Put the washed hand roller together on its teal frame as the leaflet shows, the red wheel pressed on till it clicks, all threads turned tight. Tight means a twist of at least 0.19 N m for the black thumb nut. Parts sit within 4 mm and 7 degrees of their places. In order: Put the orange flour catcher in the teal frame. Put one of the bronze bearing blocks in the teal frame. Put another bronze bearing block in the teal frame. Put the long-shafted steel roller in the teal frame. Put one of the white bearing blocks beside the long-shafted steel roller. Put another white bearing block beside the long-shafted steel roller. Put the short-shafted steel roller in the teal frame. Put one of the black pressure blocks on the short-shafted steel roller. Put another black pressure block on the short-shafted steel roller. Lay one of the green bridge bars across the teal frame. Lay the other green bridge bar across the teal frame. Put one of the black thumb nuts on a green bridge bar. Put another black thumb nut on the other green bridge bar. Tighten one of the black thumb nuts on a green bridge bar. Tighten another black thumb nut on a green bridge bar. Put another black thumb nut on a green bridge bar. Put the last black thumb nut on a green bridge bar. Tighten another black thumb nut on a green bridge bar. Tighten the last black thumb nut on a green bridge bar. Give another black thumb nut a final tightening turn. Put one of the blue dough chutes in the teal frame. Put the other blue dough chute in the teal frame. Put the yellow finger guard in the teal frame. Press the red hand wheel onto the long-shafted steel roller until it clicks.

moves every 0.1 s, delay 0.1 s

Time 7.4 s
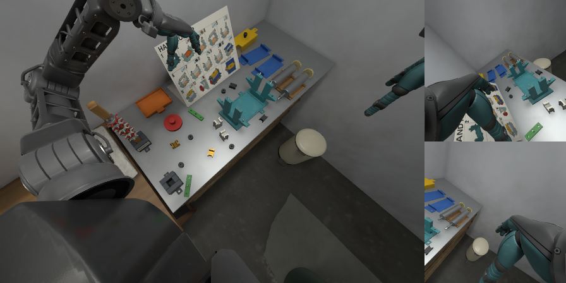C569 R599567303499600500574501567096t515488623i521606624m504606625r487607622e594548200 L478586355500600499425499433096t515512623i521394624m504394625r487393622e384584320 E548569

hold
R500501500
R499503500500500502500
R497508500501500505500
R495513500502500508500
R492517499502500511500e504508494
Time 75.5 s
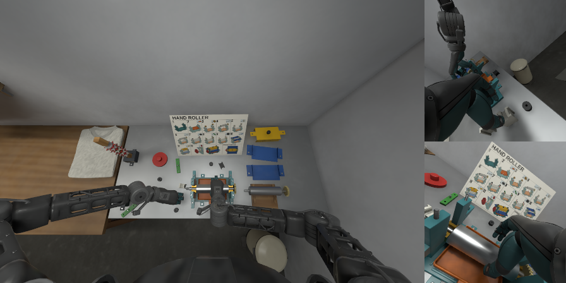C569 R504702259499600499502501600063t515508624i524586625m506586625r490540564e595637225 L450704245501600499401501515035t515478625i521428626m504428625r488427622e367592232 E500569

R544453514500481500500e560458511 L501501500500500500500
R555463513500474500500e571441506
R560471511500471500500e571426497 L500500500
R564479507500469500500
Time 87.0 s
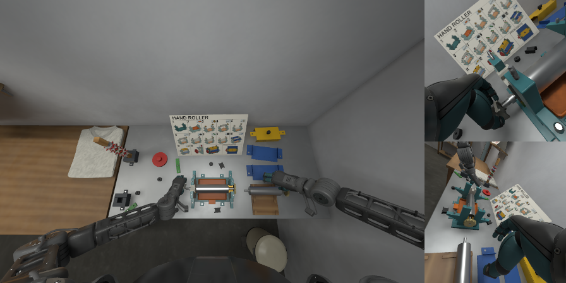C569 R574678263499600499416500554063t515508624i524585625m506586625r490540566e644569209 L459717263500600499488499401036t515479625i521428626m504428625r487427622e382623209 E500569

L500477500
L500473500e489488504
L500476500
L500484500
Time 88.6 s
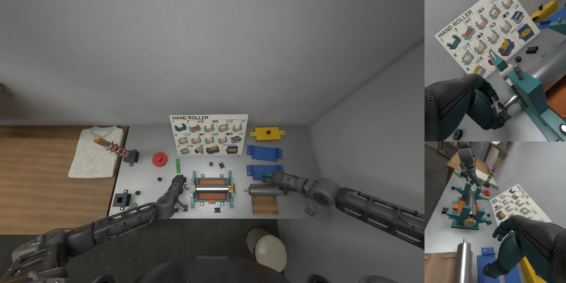C569 R574679263499600499416500554063t515508624i524585625m506586625r490540566e644569209 L458717263501600499488499401036t515479625i521428626m504428625r487427622e381622210 E500569

L500478500
L499473500
L500475499e491489504
L500484499
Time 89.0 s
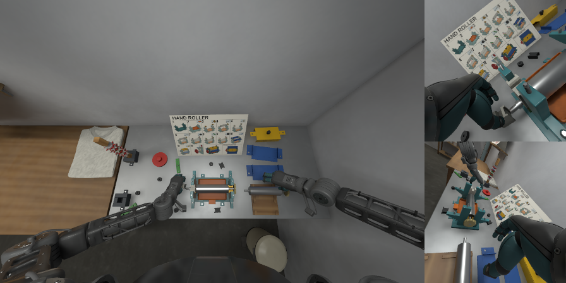C569 R574679263499600499416500554063t515508624i524585625m506586625r490540566e644569209 L458708263501600499488499401036t515479625i521428626m504428625r487427622e379619210 E500569

hold
hold
hold
hold
L501514500
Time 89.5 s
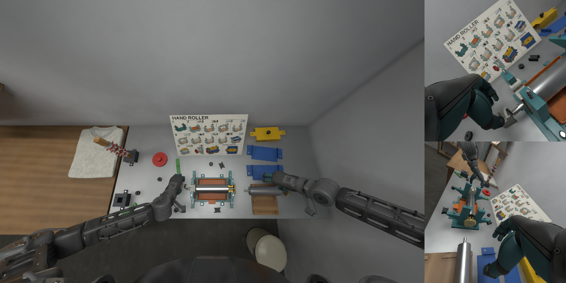C569 R574679263499600499416500554063t515508624i524585625m506586625r490540566e644569209 L458706263501600499488499401036t515479625i521428626m504428625r487427622e377617211 E500569

L502527499501500501500
L503528498
L501521499500500500500
L499512500
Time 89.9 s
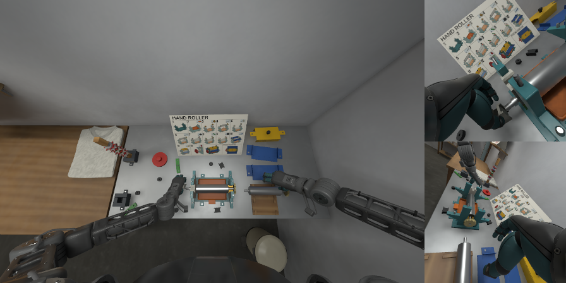C569 R574679263499600499416500554063t515508624i524585625m506586625r490540566e644569209 L459715263500600500488500401036t515479625i521428626m504428625r487427622e380621210 E500569

hold
hold
hold
Lt500494500i500506500m500505500r500506500
hold
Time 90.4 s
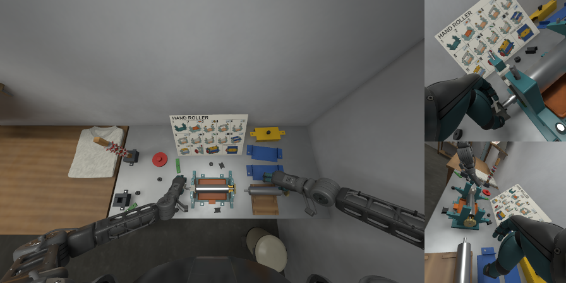C569 R574679263499600499416500554063t515508624i524585625m506586625r490540566e644569209 L459717263500600500488500401036t515479625i521428626m504428625r487427622e382623209 E500569

Lt500494500i500506500m500505500r500506500
Lt500494500i500506500m500505500r500506499
Lt500495500i500506500m500505500r500506500
Lt500500499i500502500m500506500r500506500
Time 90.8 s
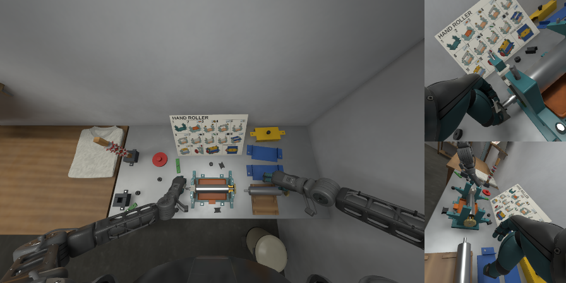C569 R574679263499600499416500554063t515508624i524585625m506586625r490540566e644569209 L459717263500600500488500401022t515473625i521435626m504436626r487436622e382622209 E500569

Lt500500499m500506500r500500499
Lm500506500r500499499
Lt500495499i500504499m500500499r500501500
Lt500488498i499507498m501501499r500501500
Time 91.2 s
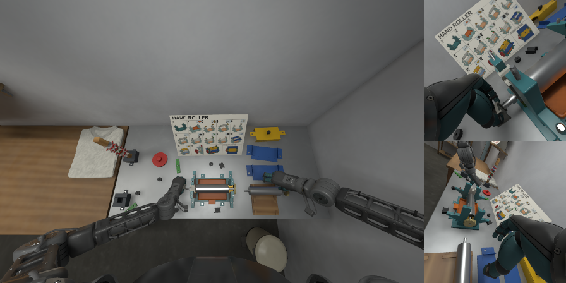C569 R574679263499600499416500554063t515508624i524585625m506586625r490540566e644569209 L459717263500600500487500401022t515475625i521436626m504440626r487436621e381622209 E500569

L500498499
L500486500t501488497i499507498m500503499r500502499
L500471501500501500500t501488497i500508498
L501453502500504500500t501487497i500509498e482479506
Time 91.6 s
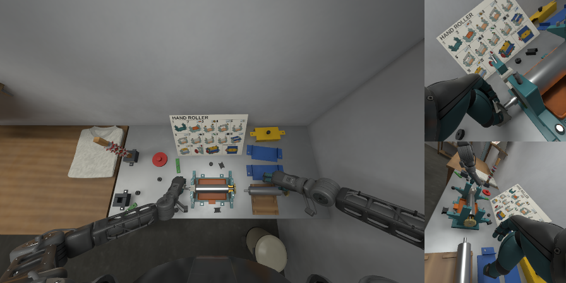C569 R574679263499600499416500554063t515508624i524585625m506586625r490540566e644569209 L459713263500600500487500401019t515473625i521437626m504440625r487437622e381622209 E500569

L502441503500509500500t501486496i500510497e477472511
L507435507500518500500t501485496i500511497e476466516
L513436513500527500500
L523440519500532500500
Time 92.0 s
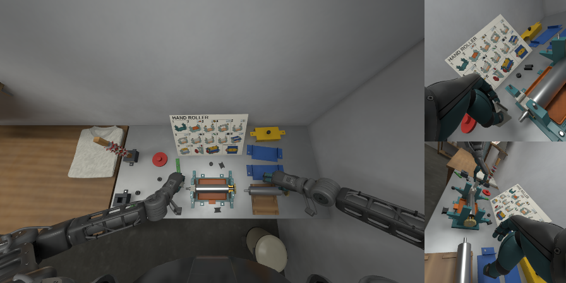C569 R574679263499600499416500554063t515508624i524585625m506586625r490540566e644569209 L461685266500600500464500407018t515472625i522437626m504440625r487437621e370607216 E500569

L533447522500533500500
L546458521500533500500
L556470518500533500500
L564483509500533500500e536519552
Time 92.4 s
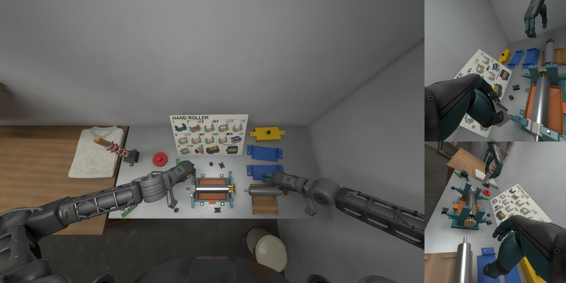C569 R574679263499600499416500554063t515508624i524585625m506586625r490540566e644569209 L476668274500600500429500430018t515472625i522437626m504440625r487437621e371605227 E500569

L566493498500533500500e543519551
L566502486499533500500e547518546
L564507478499532500500e550517539
L561512470500529499500e551516531
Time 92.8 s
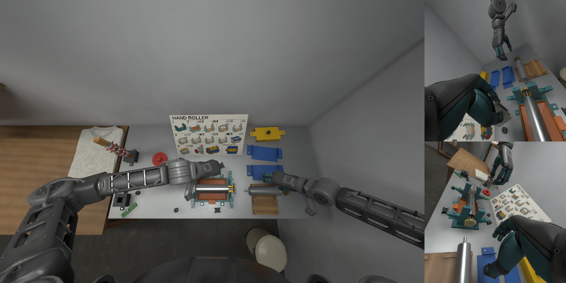C569 R574678263499600499416500554063t515508624i524585625m506586625r490540566e644569209 L503666272500600499405500470018t515472625i522437626m504440625r487437621e388613247 E500569

L555516466500525499500
L544520467500515500500
L531522474500506500500
L516521484
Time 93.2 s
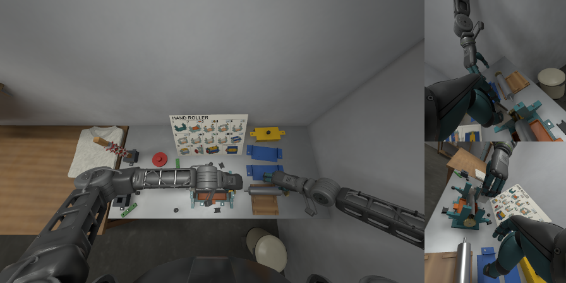C569 R574678263499600499416500554063t515508624i524585625m506586625r490540566e644569209 L526675258500600499400500500018t515472625i522437626m504440625r487437621e412622257 E500569

L505517495
L500509501
L499503501
L500500500
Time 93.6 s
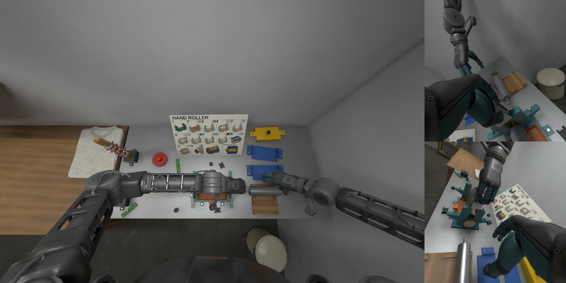C569 R574678263499600499416500554063t515508624i524585625m506586625r490540566e644569209 L527679256500600499400500500018t515472625i522437626m504440625r487437621e413624255 E500569

hold
hold
L500501500501502498500
L500503500502503496500
L500504500502503496500
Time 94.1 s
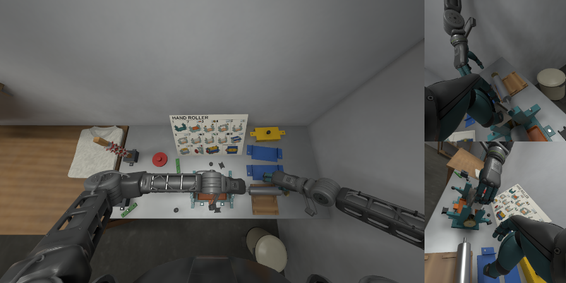C569 R574678263499600499416500554063t515508624i524585625m506586625r490540566e644569209 L527679256502600500400502501018t515472625i522437626m504440625r487437621e413624255 E500569

L500506499502503497500
L500509500502502498500
L500514500501501499500
L500521500
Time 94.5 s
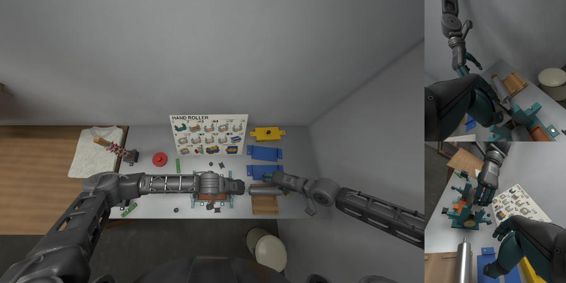C569 R574678263499600499416500554063t515508624i524585625m506586625r490540566e644569209 L527683256506600503400506505018t515472625i522437626m504440625r487437621e411624254 E500569

L500527500i499511496r501502499
L500529500
L500528500
L500521500
